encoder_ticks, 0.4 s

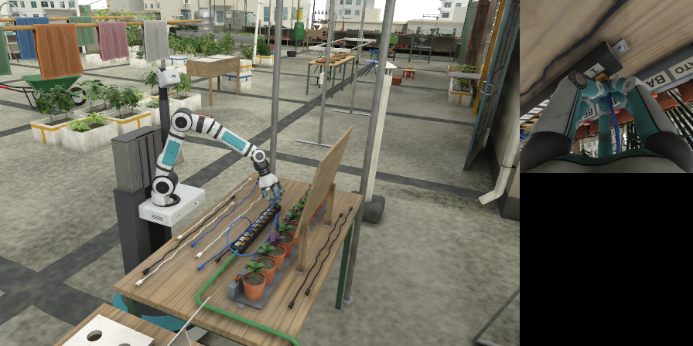R joints -25 12 110 -23 37 42, 602 193 63, 45 -4 -89, 89 0 45, 7, tips 0 -7 138, 9 -2 145, 9 9 143, -12 10 142, -11 -3 144. Torso joints 480. Base. Camera 1239 -1427 983, -38 83 -40, 91 42 3
1760,2181,3298,1791,2471,2521,7,0,-7,138,9,-2,145,9,9,143,-12,10,142,-11,-3,144,480,0,0,2048

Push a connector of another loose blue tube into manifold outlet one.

1763,2203,3302,1781,2447,2532,30,0,14,120,-35,11,93,-18,-24,99,16,-21,102,32,10,96,480,0,0,2048
